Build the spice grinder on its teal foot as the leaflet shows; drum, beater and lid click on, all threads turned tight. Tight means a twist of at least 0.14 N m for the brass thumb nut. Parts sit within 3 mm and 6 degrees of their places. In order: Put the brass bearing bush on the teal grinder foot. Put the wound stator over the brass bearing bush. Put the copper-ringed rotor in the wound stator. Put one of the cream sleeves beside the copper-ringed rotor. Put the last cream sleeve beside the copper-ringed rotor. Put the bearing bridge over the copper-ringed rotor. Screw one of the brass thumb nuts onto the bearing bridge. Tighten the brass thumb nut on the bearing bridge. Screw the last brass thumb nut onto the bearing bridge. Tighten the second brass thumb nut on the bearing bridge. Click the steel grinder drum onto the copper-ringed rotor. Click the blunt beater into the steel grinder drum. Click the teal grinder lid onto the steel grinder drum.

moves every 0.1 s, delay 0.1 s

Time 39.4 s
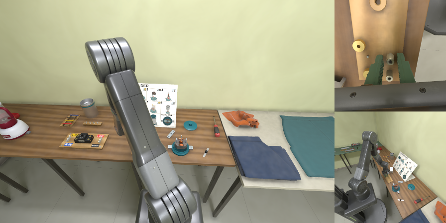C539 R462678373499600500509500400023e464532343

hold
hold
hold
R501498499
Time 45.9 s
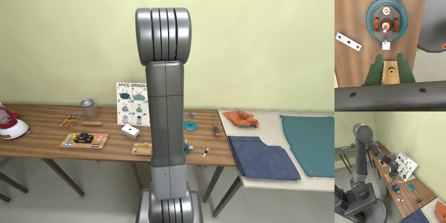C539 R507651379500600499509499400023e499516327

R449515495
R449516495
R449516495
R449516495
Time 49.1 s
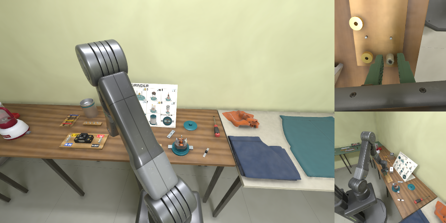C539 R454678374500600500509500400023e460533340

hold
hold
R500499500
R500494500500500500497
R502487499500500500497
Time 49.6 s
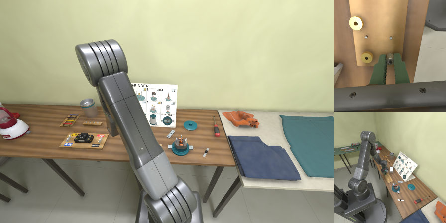C539 R454678374500600500509500400012e460533340

R506478499500499500497
R513472501500498500500
R527472503500496500500
R540476504500493500500
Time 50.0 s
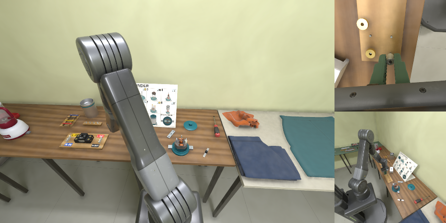C539 R456670374500600500510500401012e466527335

R546480504500491500500
R548482505500491500500
R549483505500491500500
R549484505500491499500
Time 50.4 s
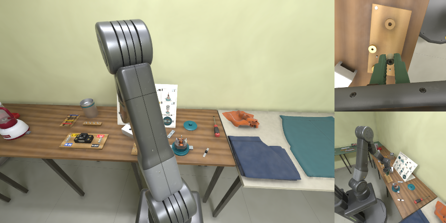C539 R474660376499600500522500403012e480521332

R549485505500491499500
R549486505500491499500
R548486505500491499500
R545487505500492499500
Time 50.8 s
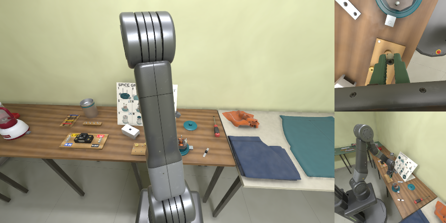C539 R496654379499600500535500406012e492517329

R538491504500493500500
R530497503500494500500
R518505502
R507509501500499499500
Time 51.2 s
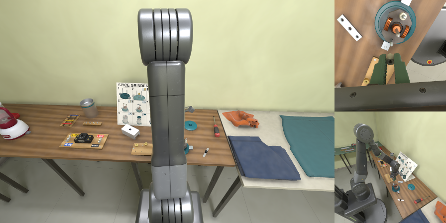C539 R512650381499600499545500411012e500516328

R501507500
hold
hold
hold
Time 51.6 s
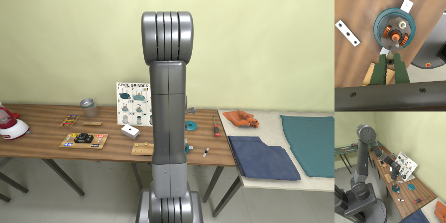C539 R514653381500600499546499411012e501518331

hold
hold
R499500499
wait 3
R500503499501500500500
R501507500
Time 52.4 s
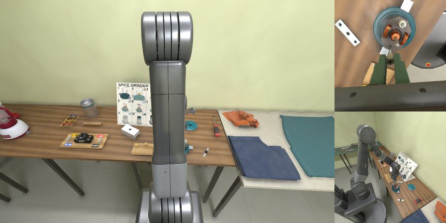C539 R514653381500600499546499411012e501518331

R501509500
R500509500
R500511499
R500515499
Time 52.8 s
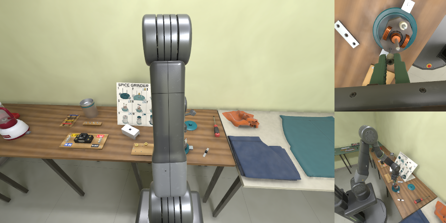C539 R514657381500600500546500411012e500519334

R500516500
R500515499
R500511499
R500507499
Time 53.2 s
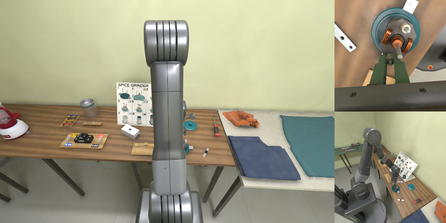C539 R514663381500600500546500411012e500523341

R500503499500500500497
R500501499500500500497
hold
hold
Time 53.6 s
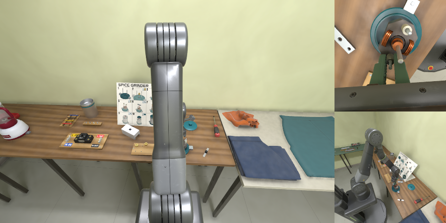C539 R514665381500600500546500411012e500524343

R500501499500500500497
R500501499500500501497
R500501499500500501497
R500501499500500500500
R500501499500500499497
R500501499500500500497
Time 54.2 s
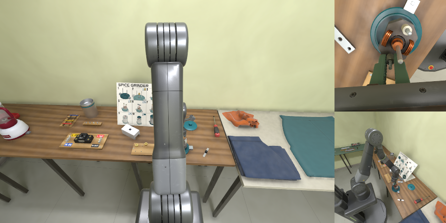C539 R514665381499600500546500411012e500524343

R500501499500500500508
hold
hold
hold
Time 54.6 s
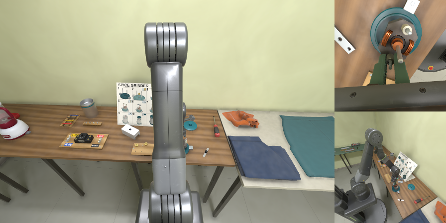C539 R514665381500600500546500411018e500524343

R500497499
R500493499
R500488499
R500483499
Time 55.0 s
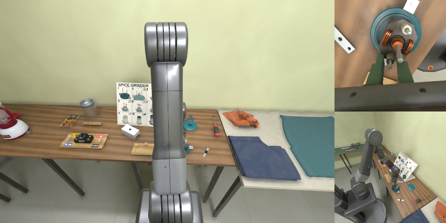C539 R514664381500600500546500411020e500523342

R500475500
R499464502
R497467509500496500515
R495481519500488500500
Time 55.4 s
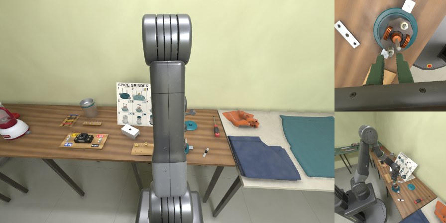C539 R514654382500600500546500411020e501518332

R493502529499483500500
R492520534499481500500
R491531535500481500500
R491536533501482500500
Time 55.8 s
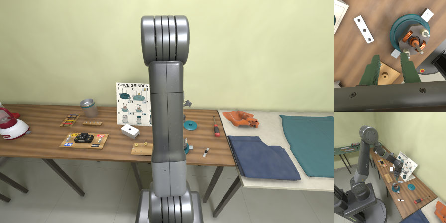C539 R511653393500600499565499424035e499521338

R492534529501484500500
R494530524500486500500
R496523517501490500500
R498517508501495500500
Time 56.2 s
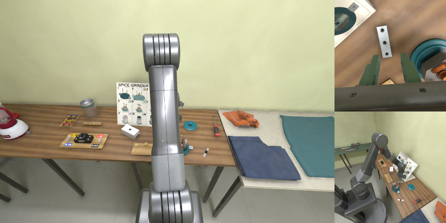C539 R508668406500600499582499442035e496533355

R500510502
R500504500
hold
hold
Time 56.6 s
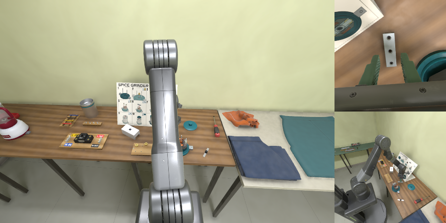C539 R507673408500600500584499446035e496536359

hold
R500506499
R500513499
R500517499
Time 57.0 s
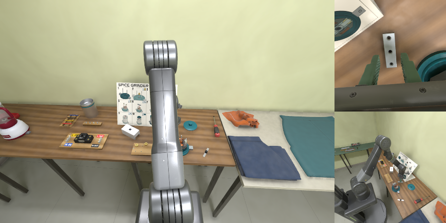C539 R507675408500600500584499446035e496537360

R500517500501500501500
R500514499
R500509499500500500481
R500504499
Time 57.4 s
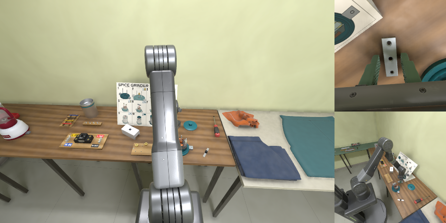C539 R507682408500600500584500446035e495542364

R500501500
hold
hold
hold
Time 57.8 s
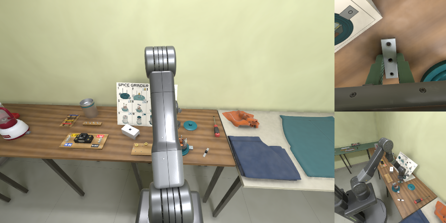C539 R507683408500600500584500446021e495543365

hold
R500497499
R500493499
R501484499
R502475497500502500500
R504465491500509500500
